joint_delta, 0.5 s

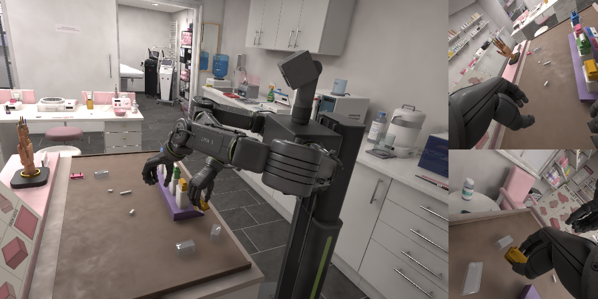R joints 100 13 -100 121 56 -69 81, 391 101 981, 1 1 -100, 80 60 1, 18, tips 13 24 104, 18 54 105, 3 54 105, -11 53 102, -23 51 92. L joints 119 48 -110 111 90 -51 31, 523 118 1067, 0 0 -100, -82 58 0, 24, tips 12 -21 105, 18 -57 105, 3 -58 106, -10 -58 102, -23 -60 92. Torso joints 704. Base. Camera 501 832 1452, -21 -91 -35, -98 18 10

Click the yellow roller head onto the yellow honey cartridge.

R602672478563585499505485t499517494i499488496m500494498r501497499l500501500 L501499501498502498498501i500500500m500501500r500500500l500500500 T499 B500500500
